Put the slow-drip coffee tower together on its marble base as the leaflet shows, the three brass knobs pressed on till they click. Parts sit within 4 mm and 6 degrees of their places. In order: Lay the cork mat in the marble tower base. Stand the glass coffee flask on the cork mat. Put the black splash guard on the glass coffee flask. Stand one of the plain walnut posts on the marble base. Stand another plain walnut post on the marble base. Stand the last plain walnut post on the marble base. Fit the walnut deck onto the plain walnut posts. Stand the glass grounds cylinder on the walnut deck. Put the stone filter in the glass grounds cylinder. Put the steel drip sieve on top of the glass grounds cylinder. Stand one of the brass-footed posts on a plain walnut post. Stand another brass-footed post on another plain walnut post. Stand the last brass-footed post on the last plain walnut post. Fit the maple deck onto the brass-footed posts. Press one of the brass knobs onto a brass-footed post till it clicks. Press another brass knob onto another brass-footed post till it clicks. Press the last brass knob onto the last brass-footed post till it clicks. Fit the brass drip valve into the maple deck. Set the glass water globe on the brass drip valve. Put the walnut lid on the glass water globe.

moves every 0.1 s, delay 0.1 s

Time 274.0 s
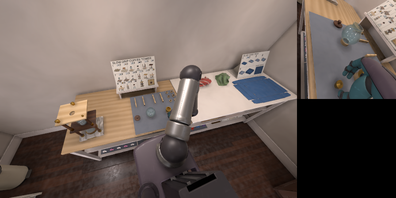C553 R557720352500600500415499553036t515521624i524572625m507572625r490540566l478539560e553587345

R499511498t501507499i500498500m500498500r500500499l501500499
R499516498t500503500i500497500m500497500r500501500l501500500
R499516499t501507499i500497500r500500499l500500499
R500511499t500499500i500501500m500501500r500500501l500500501
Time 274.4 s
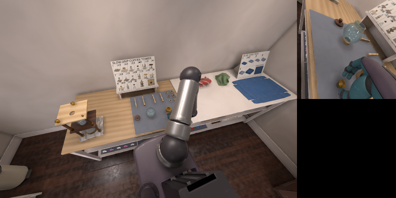C553 R556725352499600500415499553027t516527624i524569625m507569625r490540566l479539559e554591346

R500506498i500500501m500500501
R500502499500500499500i500500501
Rt500503501i500494500m500495500
Ri500492499m500494499
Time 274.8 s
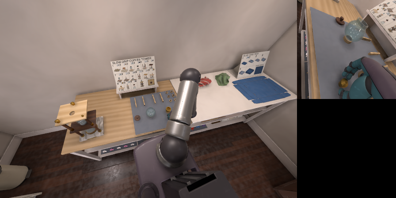C553 R556726352500600500415500553028t515525624i524568626m507569626r490540567l479539560e554592347

Rt500504500i500492499m500494499
R500499499t500505500i500494500m500495500
Rt500505500i500495500m500496500
Rt500501500i500499500m499500500
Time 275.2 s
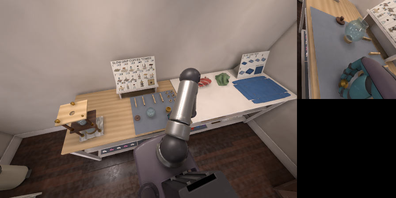C553 R556726352500600500415500553018t515529625i524561626m507563625r490540567l479539560e554592347

Rt500509497i499496498m500497498r500500498l500500498
Rt501517494i498492497m500493497r500500497l501500497
Rt502521492i498490496m500490496r500500497
Rr500500497l501501497
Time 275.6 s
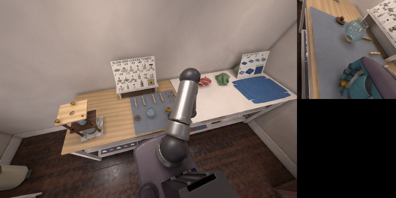C553 R556726352500600500415500553015t515532624i524560625m507563625r490540564l479539558e554592347

Rt502520493i498488496m499489495r500500497
Rm499489496r500500497l500500498
Rr500500497l500500498
hold
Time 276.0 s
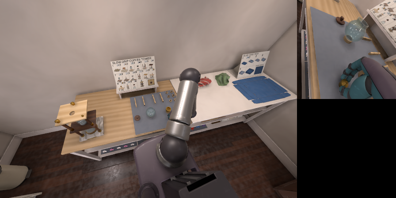C553 R556726352500600500415500553014t515532624i524560625m506562625r490540560l479539555e554592347

Ri498490496r500501497l500501498
R499497499
R498494499
R492488498500499500500r499501498l500501498
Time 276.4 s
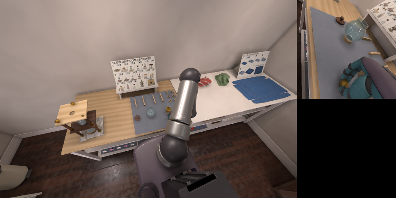C553 R556726352500600500415500553014t515532624i524560625m506562625r491541558l479540553e554591347

R483483496500497500500
R470476494500495500500
R458471492500494501500r500502499
R448467491500493501500
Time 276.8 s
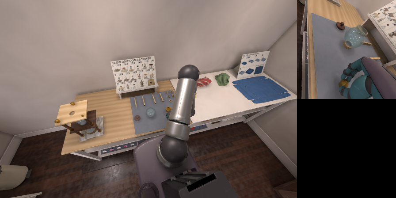C553 R548719350500600500413500549014t515532624i524560625m506562625r490542556l478541551e548584346

R443465489500492501500
R441465489500491500500
R441464488500491500500
R441465488500491501500
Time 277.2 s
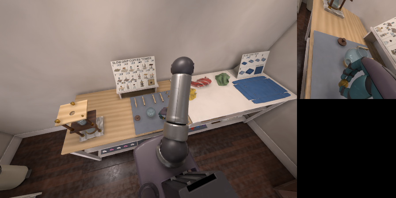C553 R529707348500600500408500540014t515532624i524560625m506562625r490543556l478541551e535571341

R441465488500492501500e468462472
R440466489500492501500e469464469
R440466489500491501500
R440466489500491501500
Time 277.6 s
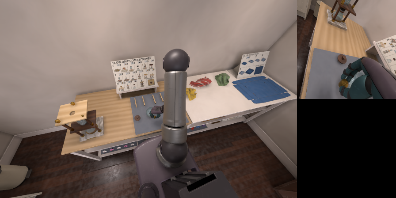C553 R509696345499600500405499531014t515532624i524560625m506562625r490543556l478541551e524558331

R441466489500491501500
R441467488501491501500
R440467488501491501500
R440467488500491501500
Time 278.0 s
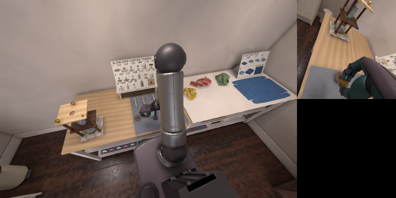C553 R488685343499600501402498521014t515532624i524560625m506562625r490543556l478541551e515549319

R440467489500492501500
R441467489500492501500
R440467489500491501500
R440467489500491501500
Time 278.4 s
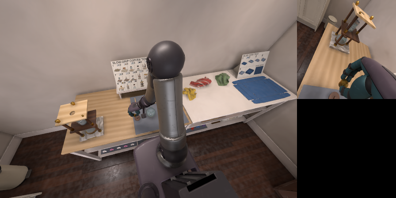C553 R468674340498600501401498511014t515532624i524560625m506562625r490543556l478541551e510543307

R440468488501491500500
R440468488501491500500
R440468489501491501500i497489497m500489495
R440469489500491501500
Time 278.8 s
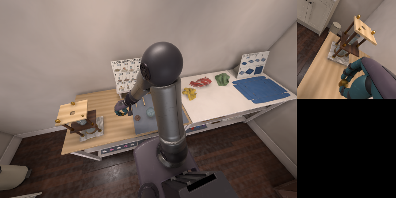C553 R447664337498600501400498500014t515532624i524560625m506562625r490543556l478541551e506540300

R440469489500492501500
R440469488500492501500
R440470488500491501500
R439471488500491501500
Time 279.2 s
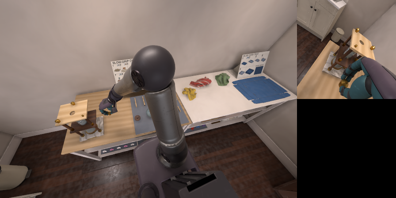C553 R424653334497600501401497489014t515531624i523560626m506562625r490543556l478541551e500541296

R439472489500491501500
R438473489500491501500
R439475489501491501500
R443480489501492501500
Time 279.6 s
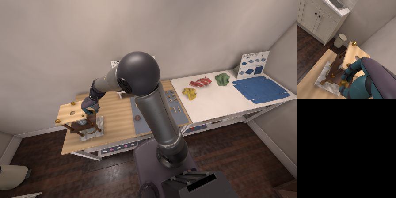C553 R405645332497600501402497479014t515531624i523560626m506562625r490543556l478541551e491544296

R451487490501493501500
R464496492500495501500
R479504495
R490507497500498501500
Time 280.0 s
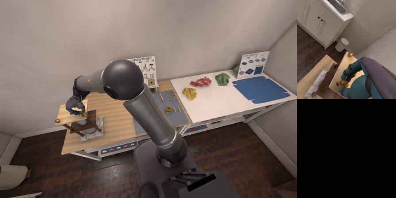C553 R391643329497600501404497473014t515531624i523560626m506562625r490543556l478541551e483549297

Rt502519494
hold
R502499500500500500500
R502499500
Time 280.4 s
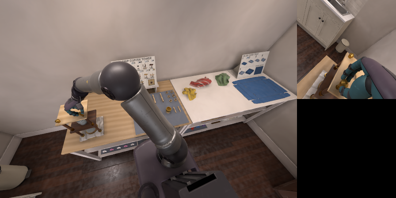C553 R390644329496600501404497472015t515531624i523559626m506561625r490543556l478541551e482550297

hold
hold
R501500499499500500500
R501500500498500500500e500503506
R501502500497500500500
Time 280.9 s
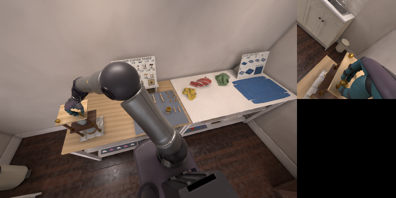C553 R390644329496600500404497472015t515531624i523559626m506561625r490543556l478541551e481550298

R501503501497500500500
R502504500497500500500
R502505499
R502509499
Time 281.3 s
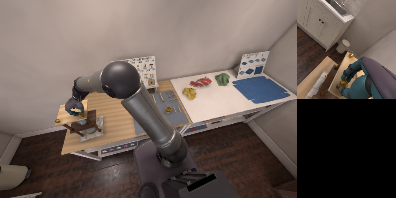C553 R390646329496600496404496472015t515531624i523559626m506561625r490543556l478541551e481551300

R501511499
R501510500
hold
R502501499
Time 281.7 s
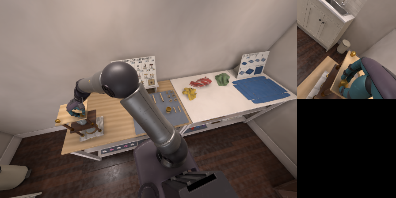C553 R390649330497600496404496472015t515531624i523559626m506561625r490543556l478541551e480552301

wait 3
R501502499
R501505499
R501507499
R502509499
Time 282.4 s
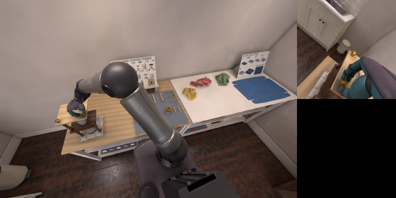C553 R390649330496600496404495472015t515531624i523559626m506561625r490543556l478541551e480552301

R502511499
R502513500
hold
R502510500t502522492i499490496m499492497
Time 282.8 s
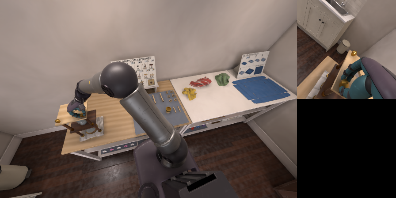C553 R389650330496600497404495472015t515530624i523559625m506561624r490543556l478541551e479553302

R502506499
R502501499
R502496499
R502493500
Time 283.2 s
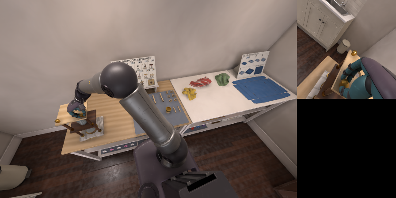C553 R390650330496600496404496472014t516531624i525559625m505561624r490543556l478541551e479552301

R502493500
hold
R502495499
hold
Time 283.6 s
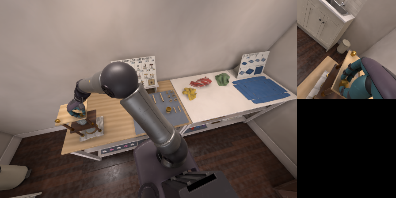C553 R390649330497600496404496472014t515531624i525559625m505562624r490543556l478541551e480552301

hold
Rt502521493m500490496
R502499499
R502501499
R501502499t501511497i499495498m500495498
Rt500500499i500499500m500499500
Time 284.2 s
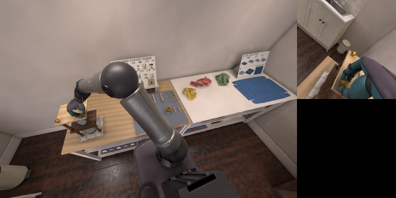C553 R390649329496600496404496472014t515531624i525559625m505562625r490543556l478541551e480552301

Rt500498500i500502500m500502500
Rt500497500i500504500m500504500
Rt500495500i500510500m500508500r500499502l500499501
Rt500495500i499509500m500506500r500496503l500498505
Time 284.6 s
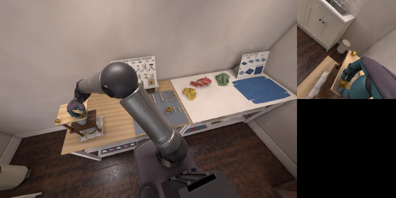C553 R390649329496600496404495472021t515527624i525562625m505565625r490543556l478541551e480552301

Rt500498500i499505500m501503500r500499505
Rr500499503
Rr500500506l501500502
Rl501500502
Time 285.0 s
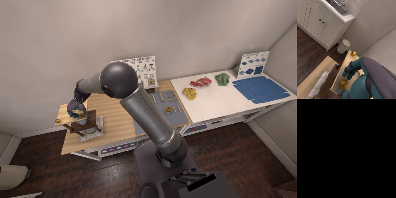C553 R390649329496600496404496472030t515524624i524569625m506569625r490540562l478539556e480552301

Rr500500504
Rr500500502l500500502
R502495499
R502489499l500500502
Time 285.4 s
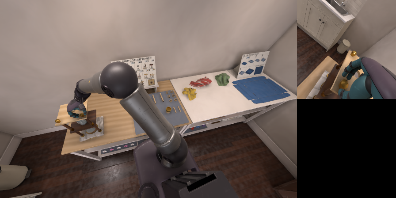C553 R390649329497600496404496472030t515524624i524569625m506569625r490540566l478539558e480552301

R504482500
R509476502500501500500
R520476506500502500500t500487500i500513500m500513500
R535482510500504499500t500483500i500517500m500517500
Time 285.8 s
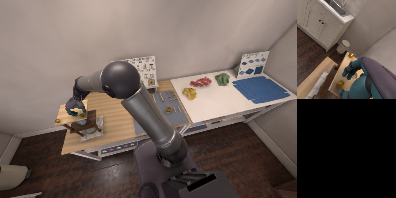C553 R392643330496600496404496473036t515521624i524572625m506573625r490540566l478539560e483549298

R549491515501506499500m500514500e531482496
R559500518501508499500
R564507520500508500500
R566512520500508500500
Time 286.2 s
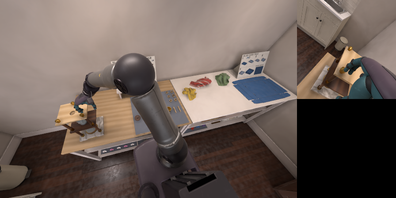C553 R412642336497600497402496482064t515508624i524586625m507586625r490540566l478539560e494543297

R566515520500508499500
R566516520500508499500
R566518520500508499500
R565520520500508499500
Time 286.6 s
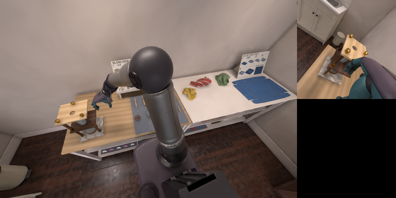C553 R431647342497600497401497490064t515507624i524586625m507587625r490540566l478539560e502540296

R564521520501508499500
R564522520501508499500
R564522519500508499500
R564522519500508499500
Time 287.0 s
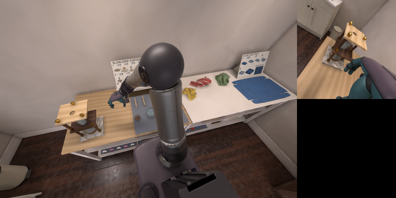C553 R453654348498600498400498499064t515507624i524586625m507587625r490540566l478539560e507539298

R564523519500508499500
R564525519501508499500
R563526519500508499500
R563526519500508500500e514510528
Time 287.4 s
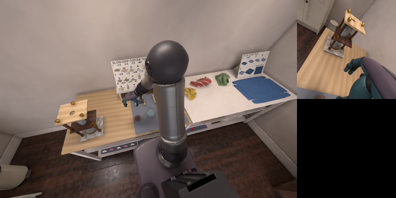C553 R474663354498600499400498509064t515507624i524586625m507587625r490540566l478539560e511541304

R562527519500508500500e515512531
R562527519501508499500e517514532
R562528519501507499500
R562528519501507499500
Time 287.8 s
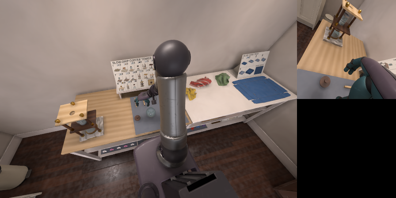C553 R495672360498600499402499518064t515507624i524586625m507587625r490540566l478539560e516545314

R561529519500507499500
R560530519500508499500
R560531518500508499500
R560532518501508499500
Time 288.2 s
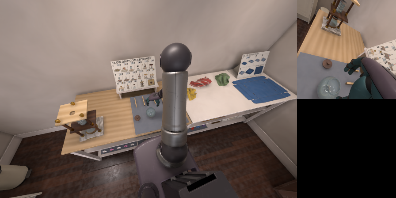C553 R517683367499600499404499528064t515507624i524586625m507587625r490540566l478539560e523553326

R559534517501507500500
R558535517501507500500
R557537517500507499500
R555539517500507499500
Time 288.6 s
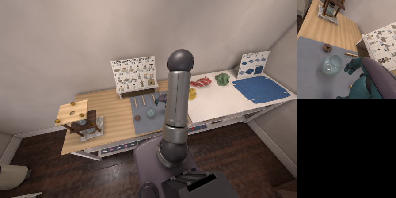C553 R537696372499600499406500535064t515507624i524586625m507587625r490540566l478539560e533565337

R549540515501507499500
R542541512501506500500e532540520
R531536509e527534515
R518530505
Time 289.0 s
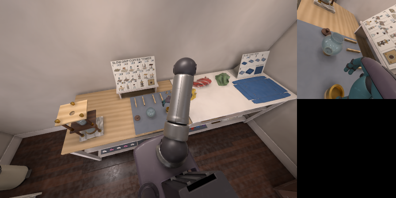C553 R550707376499600500409499541064t515507624i524586625m507587625r490540566l478539560e544578344

R507519502501501499500
R502510499
R500503499
R500500499500500500500
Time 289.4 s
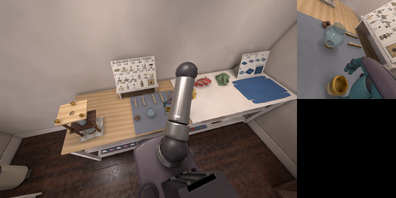C553 R552713376500600500409500542064t515507624i524586625m507587625r490540566l478539560e546582345

hold
hold
R500506499t500503500i500499500
R500512499t500507500i500497500m500498500r500500499l501500499
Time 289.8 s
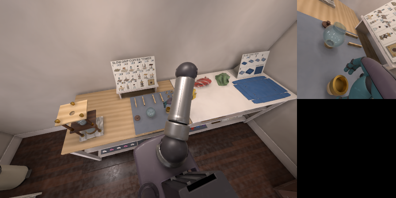C553 R552714376500600500409500541062t515509624i524585625m507586625r490540566l478539560e546583346

R500518499t500502500m500497500r499500500l501500500
R500518499t500506500i500497500r500500499
Rt500498500i500499500r500500501
R500506499t500498500i500501500
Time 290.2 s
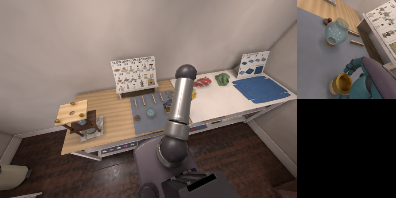C553 R552719376500600500409500541056t515512624i524582625m506584625r490540566l479539560e548588347

Ri500501500
Rt500505500i500495500m500495500
hold
Ri500495500m500495500
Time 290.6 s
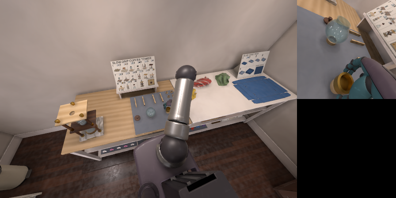C553 R552719376500600500409500541050t515515624i524579625m506580625r490540566l479539560e548588348

Rt500504500i500495500m500495500
Rt500499500i499500500
Rt500502500i500499500m500499500r500500499
Rt500509499i500497499m500498499r500500498l500500498
Rt501515498i500493499m500496499r500500497
Rm500494499r500500497l501500497
R499499499t501515498i499492500m500493499r500500497
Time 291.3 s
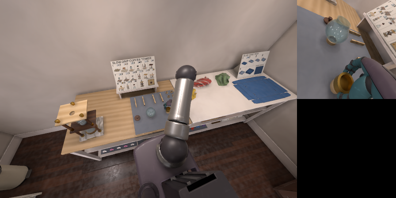C553 R552719376500600500409500541045t515517624i524577625m507577625r490540563l479539557e548588348

Ri499492499m500492498r500500497l501500497
Rr500500497
Rr500500497l500500498
Rr500501497l500500498
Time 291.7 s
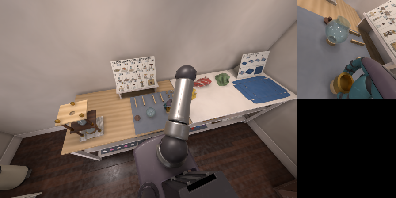C553 R551719376500600500409500541045t515517624i524576625m507577625r490540560l479539554e548588348

hold
R500496499r500501498l500501498
R500490499
R500479499
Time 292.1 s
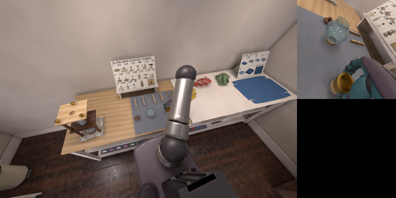C553 R551718376500600500409500541045t515517624i524576625m507577625r490541557l479540552e548587347

R499466499m499493499r499501499l500501499
R493455497
R483449494500498500500
R469447491500496500500r500502499
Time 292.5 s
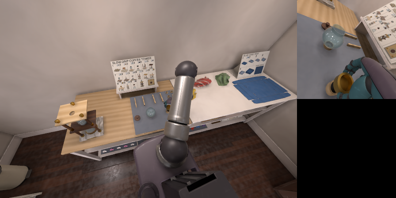C553 R549706376500600500409500541045t515517624i524576625m506577625r490542556l478541551e543577343

R459449488500495500500
R451453486500494500500
R447457485500494500500e469460469
R444460484500494500500e471463467
